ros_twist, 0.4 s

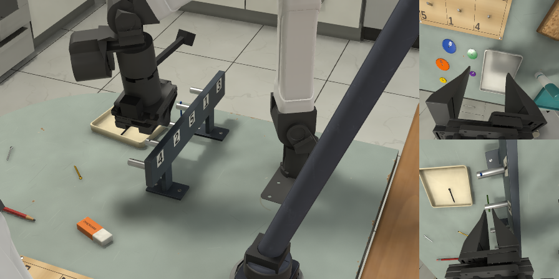R 288 -231 81, 1 -17 -98, -100 -6 0, 13. L 397 293 109, -3 -9 -100, -3 100 -9, 75. Camera -222 607 727, 37 -73 -58, -90 -44 -1

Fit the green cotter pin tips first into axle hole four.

right_twist: {linear: {x: -0.002, y: 0.000, z: 0.000}, angular: {x: 0.01, y: 0.00, z: 0.02}}
right_gripper: {position: 0.000}
left_twist: {linear: {x: 0.000, y: 0.000, z: 0.000}, angular: {x: 0.00, y: 0.00, z: 0.00}}
left_gripper: {position: 0.075}
